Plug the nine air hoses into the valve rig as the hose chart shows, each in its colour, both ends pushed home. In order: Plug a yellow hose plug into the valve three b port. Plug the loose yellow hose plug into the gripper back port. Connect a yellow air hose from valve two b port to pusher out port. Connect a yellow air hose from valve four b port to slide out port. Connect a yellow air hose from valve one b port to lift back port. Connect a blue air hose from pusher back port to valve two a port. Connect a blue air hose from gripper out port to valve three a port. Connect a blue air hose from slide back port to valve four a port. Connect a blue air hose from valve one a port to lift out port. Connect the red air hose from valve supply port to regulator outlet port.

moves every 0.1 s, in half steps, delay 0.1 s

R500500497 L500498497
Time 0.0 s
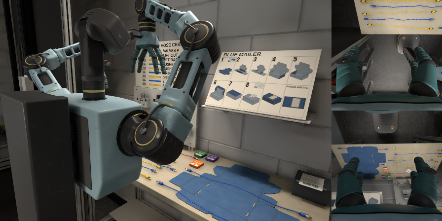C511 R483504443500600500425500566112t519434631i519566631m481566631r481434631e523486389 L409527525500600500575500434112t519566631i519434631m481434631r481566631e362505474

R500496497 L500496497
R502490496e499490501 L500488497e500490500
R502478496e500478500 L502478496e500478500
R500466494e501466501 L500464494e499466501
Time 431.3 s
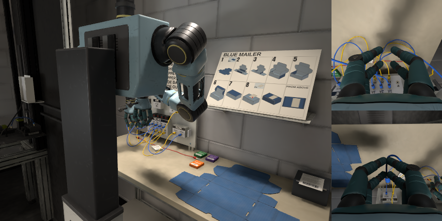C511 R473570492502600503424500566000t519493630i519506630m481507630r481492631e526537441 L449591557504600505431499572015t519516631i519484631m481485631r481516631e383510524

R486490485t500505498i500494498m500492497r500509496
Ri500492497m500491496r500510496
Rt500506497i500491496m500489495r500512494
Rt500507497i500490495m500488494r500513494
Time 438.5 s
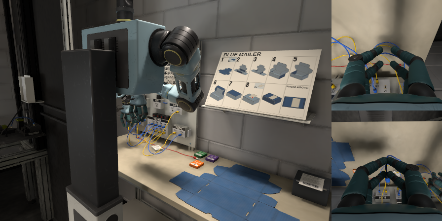C511 R467568504502600502424500566000t519495630i519506630m481507631r481492632e526532460 L442593567501600501428500569015t519516631i519484631m481485631r481516631e390542511

Rt500508496i500487494 B504506500
Rt500506497i500490495m500488495r500513494 B505506500
Rt500504498i500493496m500491496r500510495 B505507500
Ri500493497r500510496 B506508500
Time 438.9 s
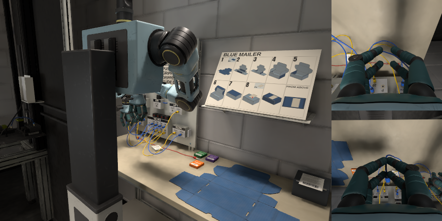C511 R466568508502600502424500565000t519495630i519506630m481507631r481492632e526532463 L441593571501600501428500569015t519516631i519484631m481485631r481516631e389542513

Rt500505498i500492497r500511495 B506508500
Rt500506497i500491496m500489495r500512494 B506508500
Rt500507497i500489495m500488494r500514493 B506508500
Rt500508497i500488494m500487494r500515493 B506508500
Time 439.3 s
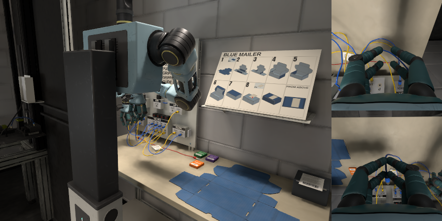C511 R465568512502600502424500566000t519495630i519506631m481507631r481492632e525532467 L440593575501600501428500569015t519516631i519484631m481485631r481516631e388542518

Rt500508496i500487493m500485493r500516492 B506508500
Rt500509496i500486493m500484492r500517491 B505507500
Rt500510495i500485492m500483491r500518490 B505506500
Rt500506497i500489495m500488494r500514493 B504505500
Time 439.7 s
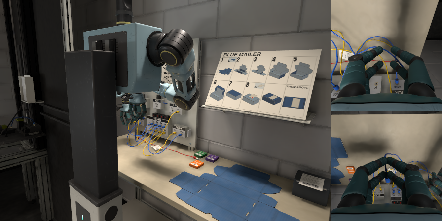C511 R464568516502600502424500565000t519495630i519506630m481507631r481492631e524532471 L440593579501600501428500569015t519516631i519484631m481485631r481516631e387542522

Rt500504498i500493497m500492496r500510496 B503504500
B502503500
Rt500505498i500492496m500490496r500511495
Rt500506497i500491495m500489495r500512494
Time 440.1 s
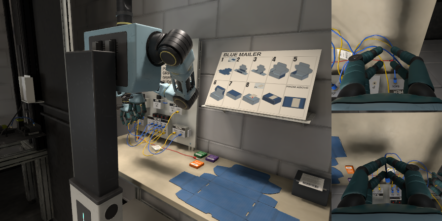C511 R464568518502600502424500566000t519494630i519506630m481508631r481492632e523532473 L439593581501600501428500569015t519516631i519484631m481485631r481516631e387542524

Rt500507497i500489495m500488495r500513494
Rt500508497i500488495m500486494r500515493
Rt500508496i500487494m500485493r500516492
Rt500509496i500486493m500484492r500517491
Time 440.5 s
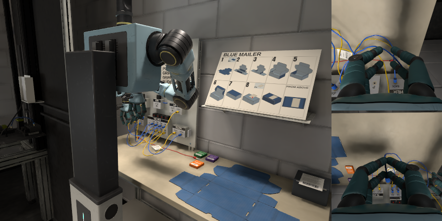C511 R464568517502600502424500566000t519495630i519506631m481507631r481492632e523532473 L439593581501600501428500569015t519516631i519484631m481485631r481516631e387542524

Rt500507497i500489495m500487494r500514494
Rt500504499i500493497m500492497r500510496
Rt500504498
Rt500505498i500491496m500490496r500511495
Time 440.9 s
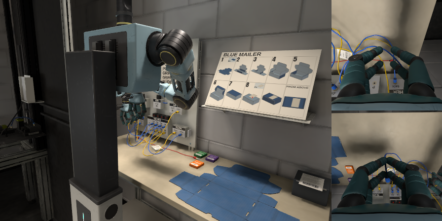C511 R464568518502600502424500565000t519494631i519506631m481507631r481492632e523532473 L439593581501600501428500569015t519516631i519484631m481485631r481516631e387542524

Rt500507497i500490496m500488495r500513494
Ri500489495m500487494r500514493
Rt500508496i500487494m500486493r500515492
Rt500509496i500486493m500485493r500517492
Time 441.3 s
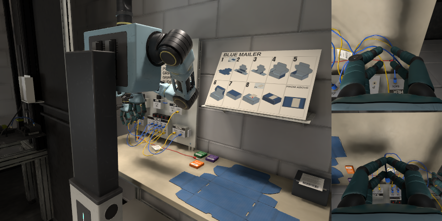C511 R464568518502600502424500566000t519495631i519506631m481507631r481492632e523532473 L439593581501600501428500569015t519516631i519484631m481485631r481516631e387542524

Rt500509495i500485492m500484492r500518491
Rt500505498i500491496m500490496r500511495
R517496506t500504498i500493496m500491496r500510495e514488506 L496498490
R545490524501500499500e541468514 L486494477
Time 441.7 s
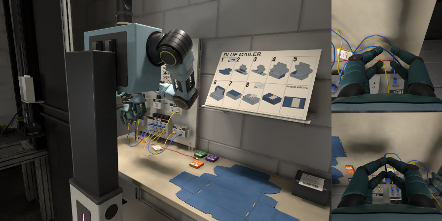C511 R464568518502600502424500565000t519495631i519506631m481507631r481492632e523532473 L439593581501600501428500569015t519516631i519484631m481485631r481516631e387542524

R564512536503500497500t500506498i500491496m500490496r500512495e558458514 L477492461500498500500
R566558534t500507497i500489495m500488494r500513494e551474501 L472492453
R564578538503500497500i500488495m500487494r500515493 L466492447499496501500
R571556551504502499500t500508496i500487494m500486493r500516492 L459490445499496501500
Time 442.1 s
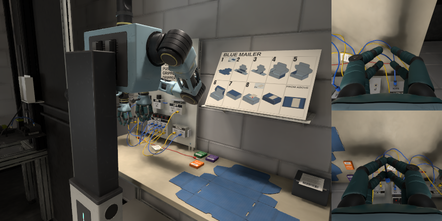C511 R474573524503600503424501565000t519495631i519506630m481507631r481492632e531527475 L435592575501600501427500568015t519516631i519484631m481485631r481516631e383542519

R573502566506502497500i500486493m500485492r500517491 L455490446499496501500
R573446571506504497500i500488494m500486493r500515492 L452490452
R566422572506502497500t500504498i500492497m500491496r500510496 L452492458499498501500
R565432571 L453492462499498501500
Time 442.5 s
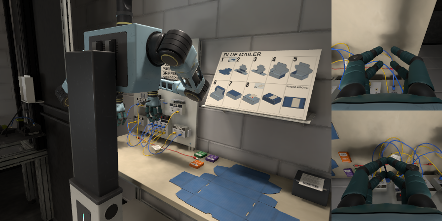C511 R487572536504600505426500567000t519495630i519506631m481507631r481492632e535523475 L427590566501600501425500567015t519516631i519484631m481485631r481516631e376539510

R558456564 L456492465499498501500
R551478556501502499500t500506498i500491496m500490496r500512495 L460492469499498501500
R536492538t500507497i500490495m500489495r500513494 L469494477e491490470
R521498519i500488494m500487494r500514493 Le498496483
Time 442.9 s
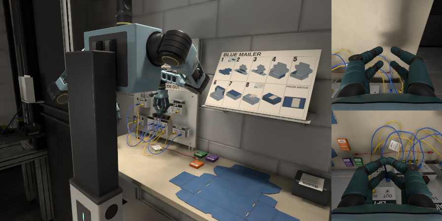C511 R497565547505600506426500567000t519495631i519506631m481507631r481492632e536516480 L419589560501600500425500566015t519516631i519484631m481485631r481516631e370534502

Rt500508496i500487493m500486493r500516492
Rt500505498i500492496m500491496r500511495
Rr500510496
Ri500492497
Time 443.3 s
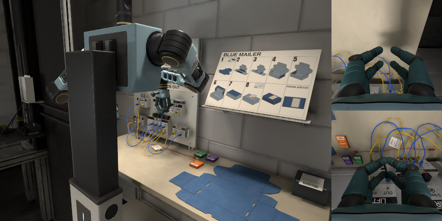C511 R499565549505600506426500567000t519495631i519506631m481507631r481492632e536515480 L418589559500600500425500566015t519516631i519484631m481485631r481516631e370534500

Ri500491496m500490496r500511495
Rt500506497i500490495m500489495r500512494
R499498499504504499500t500507497i500489495m500488495r500514494
R500496503510514496500t500508496i500488494m500486493r500515492
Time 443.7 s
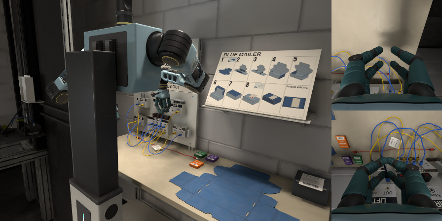C511 R499565549506600506426500567000t519495631i519506631m481507631r481492632e536515480 L418589559500600500425500566015t519516631i519484631m481485631r481516631e370534500

R504496507511518495500t500505498i500492496m500491496r500511495
R510498513507514496500r500510495
R514500515
R517502515r500511495
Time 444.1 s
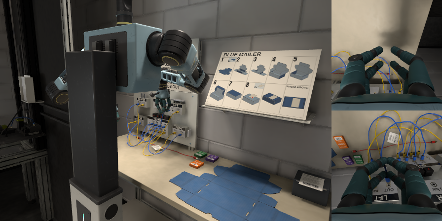C511 R500564551509599511432498573000t519495631i519506631m481507631r481492632e536516480 L418589559500600500425500566015t519516631i519484631m481485631r481516631e370534500

R514504512t500506497i500490496m500489495r500512494
R511506509t500507497i500489495m500488494r500513494
R507504507t500506497i500490495m500489495r500512494
R507502504t500504498i500492496m500491496r500510495
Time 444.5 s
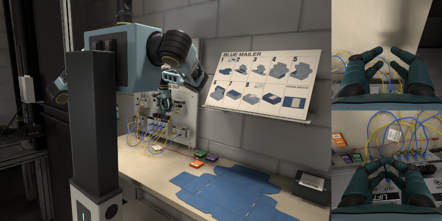C511 R502566554509599510432498574000t519495631i519506631m481507631r481492632e535515481 L418589559500600500425500566015t519516631i519484631m481485631r481516631e370534500

R506500503i500492497
Rt500505498
hold
hold
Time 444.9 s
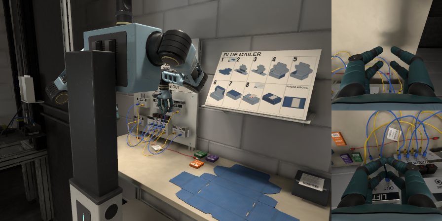C511 R503566555509599511432498574000t519494631i519506631m481507631r481492632e534515482 L418589559500600500425500566015t519516631i519484631m481485631r481516631e370534500

R504498502
R507498504
R510498507
R513500507
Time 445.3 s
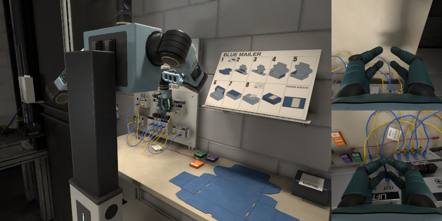C511 R503566555509599510432498574000t519495631i519506631m481507631r481492632e534514482 L418589559500600500425500566015t519516631i519484631m481485631r481516631e370534500

R513500507r500511496
R514502509 L501500499
R514502512
R512502510
